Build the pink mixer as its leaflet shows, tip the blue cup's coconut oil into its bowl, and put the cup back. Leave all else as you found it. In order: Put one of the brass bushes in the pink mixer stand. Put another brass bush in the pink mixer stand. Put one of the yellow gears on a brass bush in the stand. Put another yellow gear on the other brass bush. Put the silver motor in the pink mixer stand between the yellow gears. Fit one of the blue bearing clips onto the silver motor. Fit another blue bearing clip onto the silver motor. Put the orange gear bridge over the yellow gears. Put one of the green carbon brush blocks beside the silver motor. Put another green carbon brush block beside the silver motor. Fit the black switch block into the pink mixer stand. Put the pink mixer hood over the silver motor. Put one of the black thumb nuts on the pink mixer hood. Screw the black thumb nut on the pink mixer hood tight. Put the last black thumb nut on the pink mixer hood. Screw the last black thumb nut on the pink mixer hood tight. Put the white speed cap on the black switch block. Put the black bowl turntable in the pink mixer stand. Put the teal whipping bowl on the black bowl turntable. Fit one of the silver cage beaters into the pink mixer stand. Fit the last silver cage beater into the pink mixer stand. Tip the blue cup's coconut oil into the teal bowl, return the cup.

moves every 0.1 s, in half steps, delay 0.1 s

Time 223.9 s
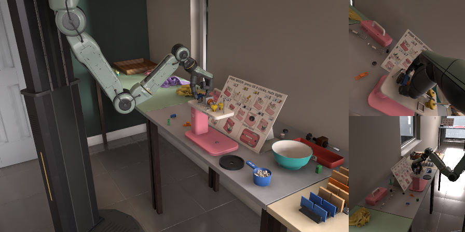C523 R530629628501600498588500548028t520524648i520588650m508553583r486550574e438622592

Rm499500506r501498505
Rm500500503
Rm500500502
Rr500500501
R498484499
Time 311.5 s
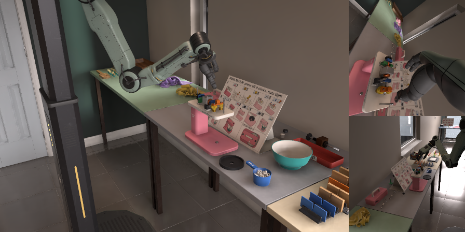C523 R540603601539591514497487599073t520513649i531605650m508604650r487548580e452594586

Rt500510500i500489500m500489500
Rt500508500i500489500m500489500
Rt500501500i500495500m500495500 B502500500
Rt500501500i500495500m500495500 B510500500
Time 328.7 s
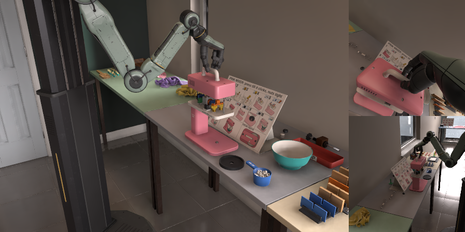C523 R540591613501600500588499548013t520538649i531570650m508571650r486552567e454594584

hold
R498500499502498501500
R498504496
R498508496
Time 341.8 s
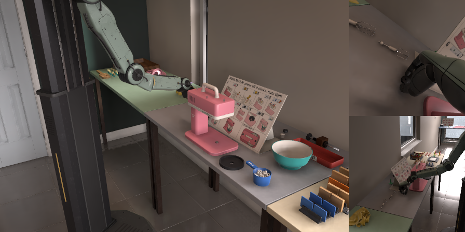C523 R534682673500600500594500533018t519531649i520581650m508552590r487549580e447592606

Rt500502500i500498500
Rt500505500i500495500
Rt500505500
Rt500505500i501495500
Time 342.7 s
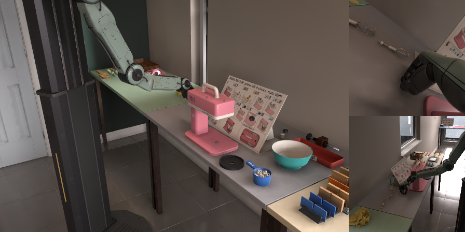C523 R534682673500600500594500533009t520536648i521576650m508552588r487549578e447592606

Rm500500496r500500496
Rm500500496r500500497
Rm500500496r500500497
Rm500500496r500501497
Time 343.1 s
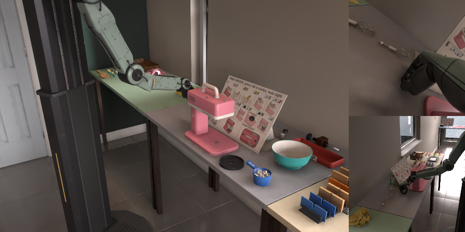C523 R534682673500600500594500533009t520536648i521576650m508552583r487549573e447592606

R500498500
R500486500m500500496r500501497
R500474500
R500458500m500501497r500501497
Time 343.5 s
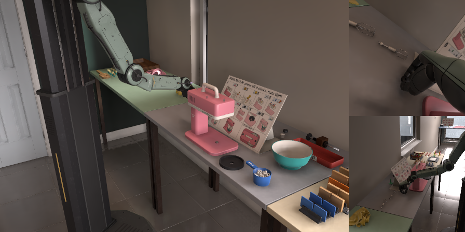C523 R534679673500600500594500533009t520536648i521576650m508552578r487550570e446593605

R500446497500498500500
R498430493500490500500
R496416486499480502500m500501499r500501499
R492406475498470503500
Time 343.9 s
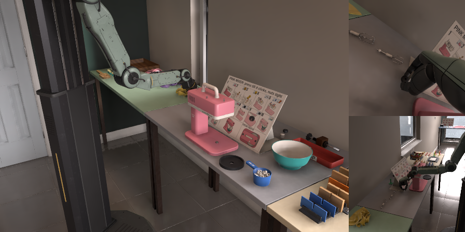C523 R534664671500600500592500540009t520536648i521576650m508553577r487551568e442596600

R489402468498460503500
R487398464496454505500
R487392462496450505500
R486392456498444503500
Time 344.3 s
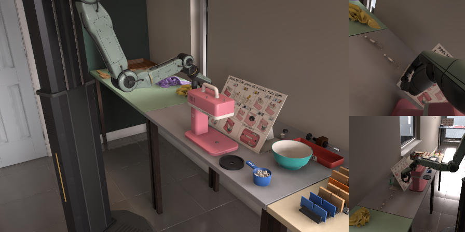C523 R531641664499600498573502568010t520536648i521576650m508554576r487552567e441597595

R484394449500442500500
R485400442502442497500
R485408435505440494500
R488426432502444497500
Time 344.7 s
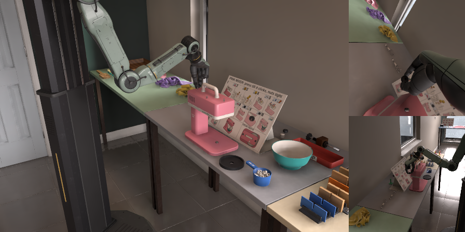C523 R527618651505600500536498593010t520536648i521576650m508554576r487552567e445596590

R493446435499450502500
R496466443496458505500
R499482453497468508500
R499500469498478506500
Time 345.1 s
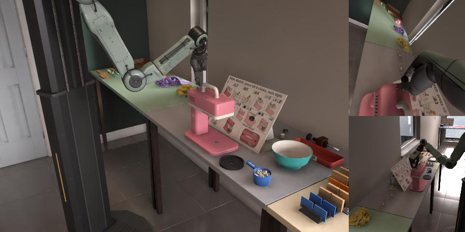C523 R526610639504600501505499600010t520536648i521576650m508554576r487552567e454594588

R501512480498486503500
R499512489498492503500
hold
hold
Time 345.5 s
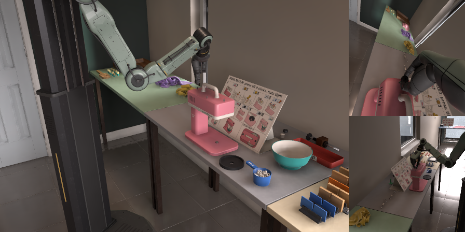C523 R525612636502600500498500600010t520536648i521576650m508554576r487552567e455593587

hold
hold
R500502500
R500506500500502497500
R500508500499502494500
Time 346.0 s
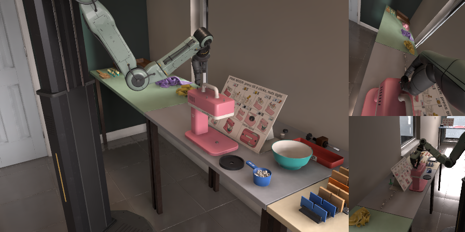C523 R525612636502600500498500600010t520536648i521576650m508554576r487552567e455593587

R500510500
R500510500
R500512500
R500510500
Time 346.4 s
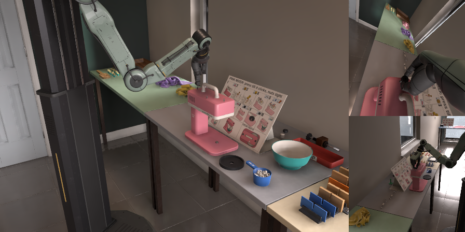C523 R526614636504600500499500600010t520536648i521576650m508554576r487552567e453594587

R500508500
R500506500
R500506500
R500504500
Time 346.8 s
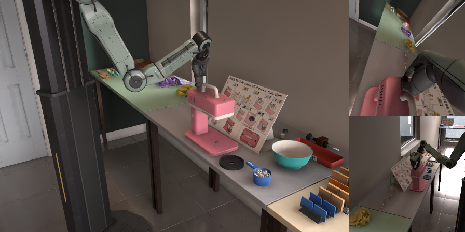C523 R526616636504600500499500600010t520536648i521576650m508554576r487552567e453594587

R500504500
R500506500
R500510500
R500510500
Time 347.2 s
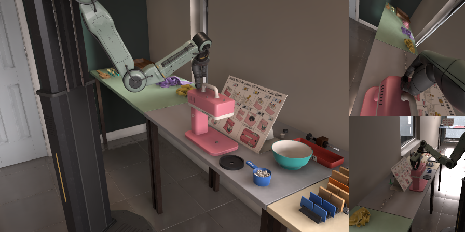C523 R526618636504600500499500600010t520536648i521576650m508554576r487552567e452594587

R498506499t501508498i502490497
hold
R501504498
hold
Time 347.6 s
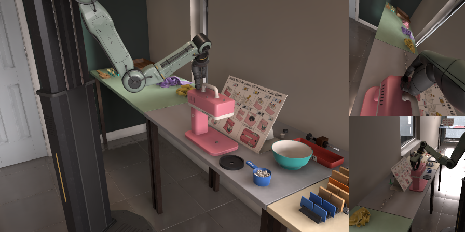C523 R526619636505600500499500600010t520536648i521575650m508554576r487552567e452594587

hold
R498504499500538500500
R500504500503574500500
R498502499503582500500
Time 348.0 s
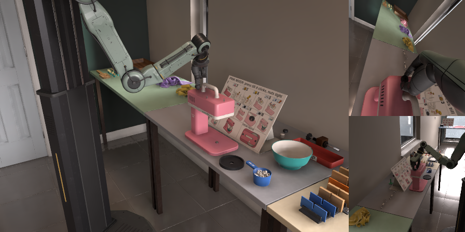C523 R526619636504600499519500598010t520536648i522575650m508554576r487552567e445597586

R498502499503578500500
R500504500504574498500
R500504500504572498500
R498502499504570498500
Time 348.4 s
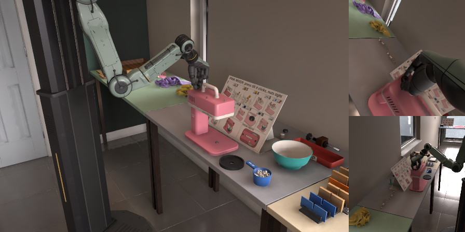C523 R526619636504600500570497571010t519535648i522575650m508554576r487552567e432600584

R498502499503568500500
R500502500501568498500
R499504502501568498500
R499502502503570500500
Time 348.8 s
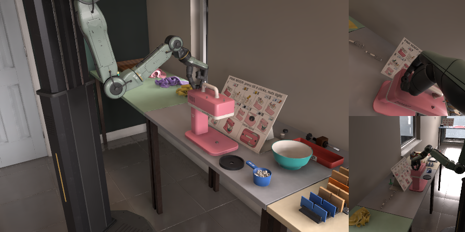C523 R526619636504600500596496527010t519535648i522575650m508554576r487552567e428601586

R502502501503572500500
R502504501503574500500
R500502503502574501500t503508499i501492498
R502502501500554503500t501504499i500497499
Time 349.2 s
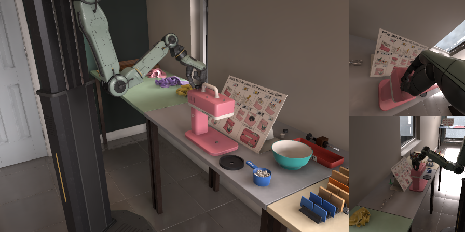C523 R525619636504600501596496472010t519535648i522575650m508554576r487552567e433599593

R502502501499522507500t501500500i500500499
R502502501498480509500t500499500i500501500
R500502500499442504500
R498502499500426500500t500499500i500501500
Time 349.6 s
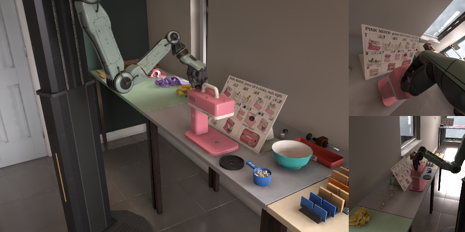C523 R526619636500600500597500476013t519534648i521577650m508554576r487552567e434599592

R498500499500426500500t500498500i500502500
R498500499500428500500
R500500500503430500500t500499500
R500500500503430500500i500501500m500499503r500499503
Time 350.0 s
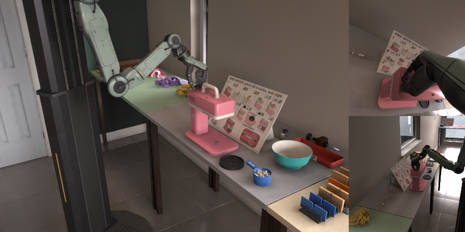C523 R525619636500600499597501525015t518532648i521578650m508554576r487552567e431600586

R500500500501430498500t501500500m500499506r500498505
R501500498503430500500i499502500m500499508r500498507
R501500498502430501500t501499500m500500507r500499506
R501498498502426501500m500500503r500499506
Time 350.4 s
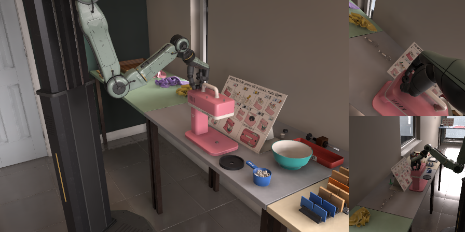C523 R525619636500600500570500572015t519532648i521580650m508552583r487549574e436599585

R500500500502422501500m499500506r500499505
R500500500499418502500t500503500i500497500
R500498500499418502500t500503500i500498500m500500503r500500501
R501498498502472501500t500506499i500494499m500500497r500500498
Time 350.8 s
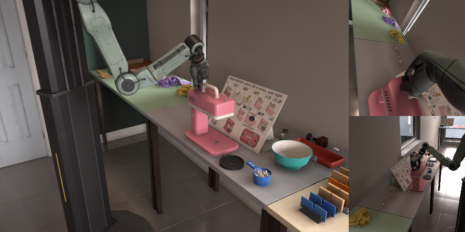C523 R525619636501600499516500599014t520533648i521580650m508552589r487548579e451595586

R500500500500544503500t501509498i501491498r500500496
R496500499500578503500m500500496
R494498501500582500500t501508499m500500496r500500496
R497498500500578500500t502508499m500500496r500500497
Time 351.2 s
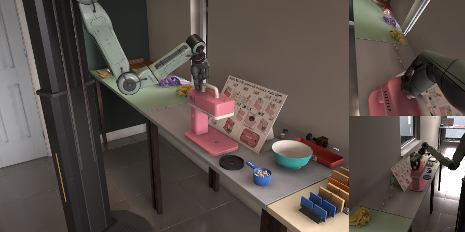C523 R526619636499600500545500589009t518536648i521576649m508552585r487548576e440598585

R499500502500574500500i501492498m500500496r500500497
R499500502500572497500t504508498m500500496r500501497
R499498502500572497500m500500496r500501497
R499498502498572499500m500500496r500501497
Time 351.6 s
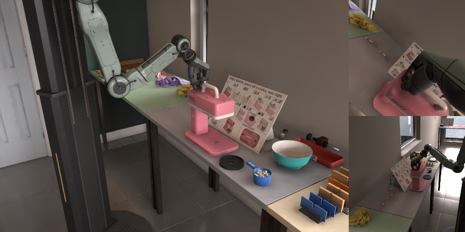C523 R526619636500600500586500551009t518537648i521576649m508552580r487549571e431600585

R500500503498570499500t503507498i501493498m500501497r500501497
R500500503498570499500
R500498503500572500500i501494499m500501499r500502498
R500498503500576500500t503509498i501493498
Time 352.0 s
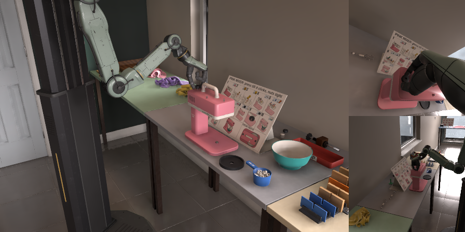C523 R525619636500600500600500499010t519536648i521576649m508553576r487550568e432600589

R500498503498572499500t503507499i501494499
R500498503498520499500t501503499i500498499r500499500
R502498504499456502500t500499500i500501500r500499501
R502498501499428502500r500499501
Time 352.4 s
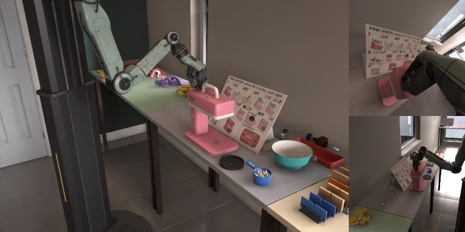C523 R525619636500600500596500472011t518536648i521577649m508554576r487551567e433599591

R501500498500428500500t500499500
R500500497501430498500i500501500
R500500500501430498500t500499500
R500500500502430501500
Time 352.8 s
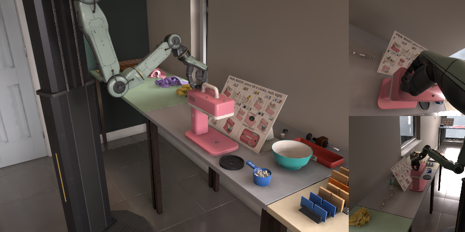C523 R525619636500600499596500527013t519534648i521578650m508554576r487551568e431600586

R500500500502428501500
R501500498503430500500
R501500498502430501500t500499500i499501500m500499505r500499504
R500500500500424500500t500498500i499502500m500500507r500499506
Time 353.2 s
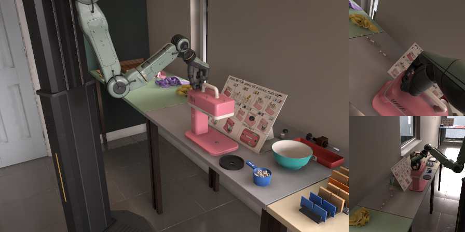C523 R525619636500600500568500573014t519534648i521578650m508554576r487550568e437599585

R500500500500420500500t501501501i500500501m500499513r500498511
R500500500500418503500t501501500i500499500r500499508
R500500500500420503500t501505499i501495499m500500504r500500503
R501500498500450503500t500501500i500498500m500500501r500500501
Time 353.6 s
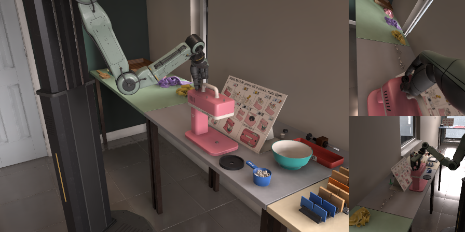C523 R526619636501600500513500599013t519534648i521579650m508552589r487548579e451595587

R501498498500484503500t500503500i500497500
R498498499t500506499i500494499m500500498r500500498
Rt500509498i501491498m500500496r500500496
Rt501507498i501493498
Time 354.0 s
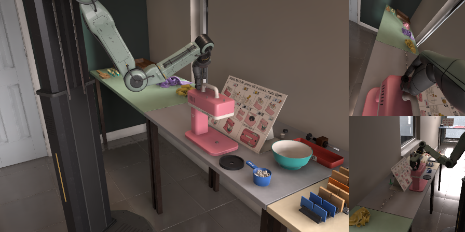C523 R526619636500600500498500600010t519536648i521577650m508552588r487549578e454594587

Rt501506499m500500496r500500497
R500500500500520500500t501503500i500496499m500500496r500500497
R497500500500556500500t501502500i500497500m500500496r500501497
R497500500500578500500
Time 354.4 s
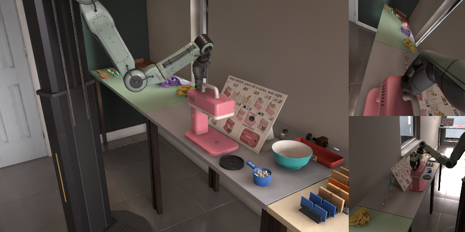C523 R526619636500600500511500599010t519536649i521577650m508552582r487549573e449596586

R497500500498582499500t501502500i500498500m500500501r500501500
R500500500498580499500i500499499m500500503r500500502
R500502500500574500500t502501500r500500503
R499502502500572500500m499500503r500499503
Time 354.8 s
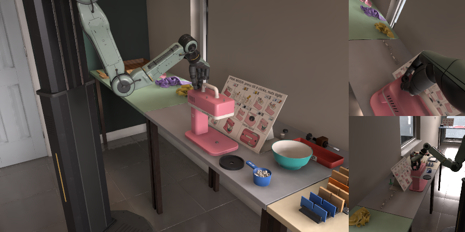C523 R526619636499600500566501575011t519535649i521577650m509552583r487549573e436599585

R499500502500572497500i500499500
R499500502500570497500m500500502r500500502
R499500502498570499500m500500502
R500500500498570499500t500501500
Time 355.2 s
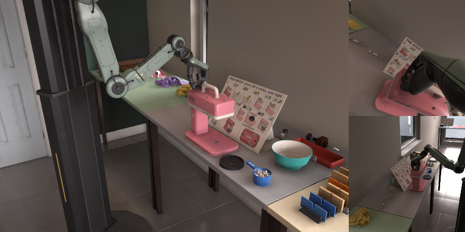C523 R525619636500600501596500529011t520535649i521578650m508552586r487549576e430600586

R502500501498570499500r500500501
R502500501499574502500
R500500503499578502500m500501501
R500500503498536499500t501501500i500500499
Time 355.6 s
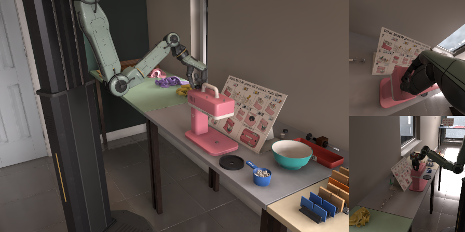C523 R525619636500600501597501474011t519534649i521577650m508552587r487549578e434599593

R500500503497470500500t501499500i500502500m500500502r500499501
R500500497499434502500t501497499i500503500m500500502r500499502
R498498496500426500500i499504500m500500502
R500500497501428498500i499503500
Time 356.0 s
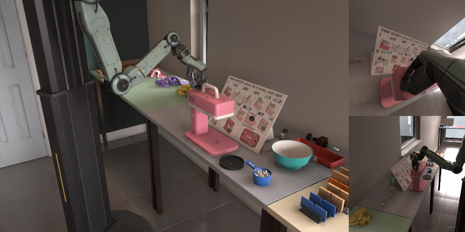C523 R525619636499600500600501496014t520533649i521579650m508552589r487548579e431600589

R502500501501430498500t500499500
R500500503500428500500
R500500500500428500500
R501500498502430501500
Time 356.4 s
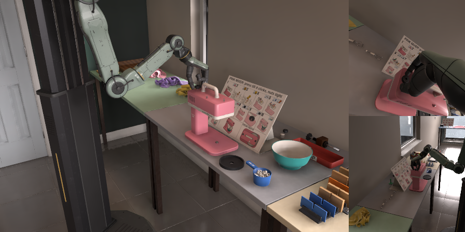C523 R525619636500600499587500549017t520531648i520581650m508553590r487548579e432600585

R501500498502430501500
R500500500502426501500
R500500500502420501500
R502500501502416501500t500504500i500497500
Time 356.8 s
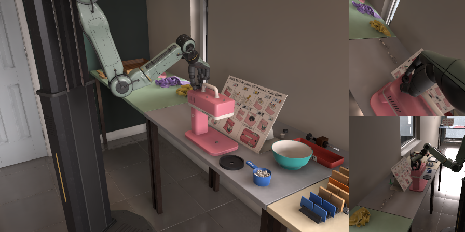C523 R525619636500600500548500588017t520531648i520581650m508553590r487548579e442598585

R502498501502416501500t500506499i500495499m500500499
R501498498500466503500t502519495i503482495m500500497r500501497
R501500498499538502500t503531489i505470489m500499496r500500496
R497498500500576500500t503531488i505470488m500500496
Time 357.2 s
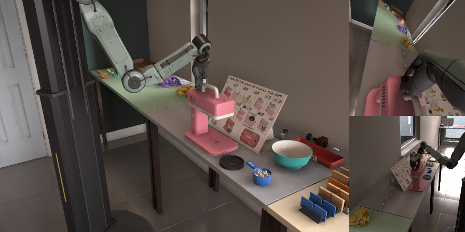C523 R526619636500600500514500599009t520537648i521576649m508553588r487549578e448596586

R494498501500582500500t503530489i505472489m500500496r500500497
R497500500500578500500t504528490i504474490m500500496r500500497
R500498500500574500500t506523492i504478492m500500496r500500497
R500498500498572499500t506518494i503483494m500500496r500501497
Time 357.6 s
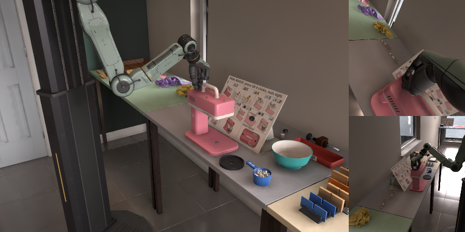C523 R525619636499600500568500573007t517537648i521575649m508552583r487548574e435600585

R499500502498570499500t505514496i502488496m500500496r500501497
R499498502500570497500t503511498i501491498m500500496r500501497
R499498502498570499500t503509498i501493498r500501497
R500500503498570499500t503508498m500501498
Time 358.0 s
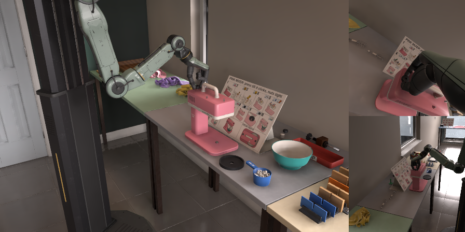C523 R525619636500600500596500527009t519537648i521576649m508553577r487549570e430600587

R500500503498572499500t503506498i501494498r500501498
R500500503499576502500i500496499m500501499r500502499
R500500503499574502500i501495499r500501499
R500498503498524499500t501503500i500498500r500500501
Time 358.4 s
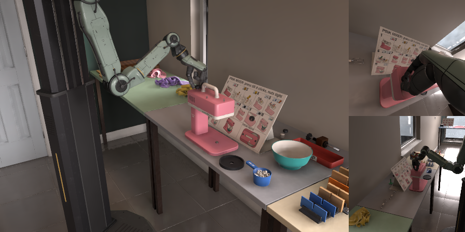C523 R525619636500600501596500471010t519536648i521576649m508554576r487551567e434599593

R502498501497460500500t499500500i501500500r500499501
R503500500499430502500t500499500i500500499m500500501
R500500500500426500500i500501500
R498500499500428500500t499500500
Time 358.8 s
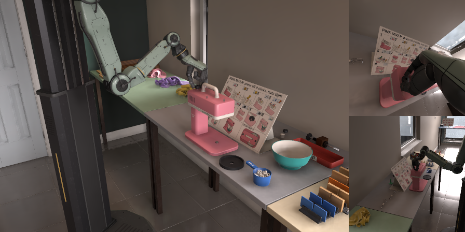C523 R525619636500600500600500499013t519534648i521577649m508554576r487551568e431600588

R500500500502428501500t500499500i500501500
R500502500502430501500t500499500
R500500500503430500500
R500500500503430500500
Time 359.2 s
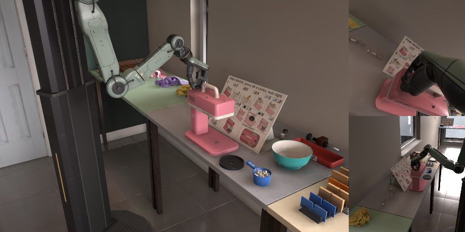C523 R525619636500600499586501551014t519533648i521578649m508554577r487551568e432600585

R501500498500428500500t500499500i500501500m500499505r500498504
R501500498500424500500t500498500i499501501m500498508r500499506
R500500500500422503500t500500501i499503501m499499512r500498511
R500500500500418503500t501502501i500498501
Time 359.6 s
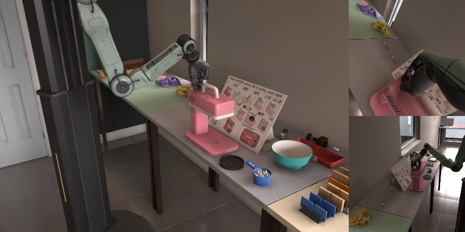C523 R525619636501600500545500589015t519532648i520580650m508552583r487549573e443598585

R500500500500420503500t501508499i501493499m500501504r500500504
R500500500500480503500t500502500i500499500m500501501r500500501
R500500500500550503500t500503499i500498499
R497498500500578500500t499500500i499500500
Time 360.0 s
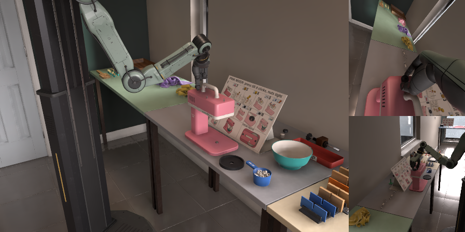C523 R526619636500600500517500598012t520535649i521578650m508553589r487548580e447596586

R494500501500580500500
R497500500500578500500t501502500i500499500
R502500501498574499500t501508498i501494498m500500498r500501498
R503502500498572499500t501510497i501491497m500500496r500500496
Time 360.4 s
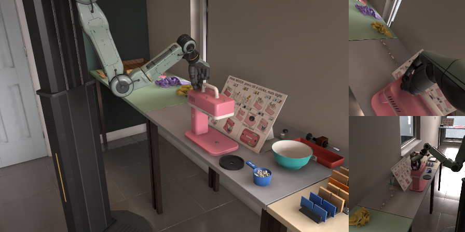C523 R525619636499600500575500566010t519536649i521577650m508553589r487548579e434600585

R500500500498572499500t502508498i501494499
R499500502498572499500t502509498i501494499m500500496r500500496
R500500500500570497500t502513497i501489498m500500496r500500497
R502500501500570500500t502511497i501491497m500500496r500500497
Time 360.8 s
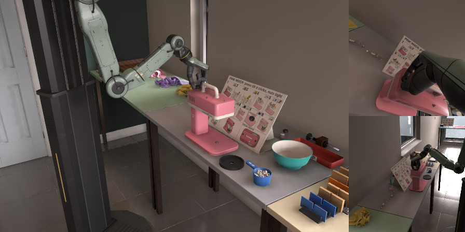C523 R525619636500600500598500517009t519537648i521576650m508553584r487548574e430600587

R502500501499572502500t502509498i501493498m500500496r500501497
R502500501497574500500t501506499i500496499m500500496r500501497
R502500501498572499500t501504499i500498500r500501497
R502500501498546499500i500499500m500500499r500501499
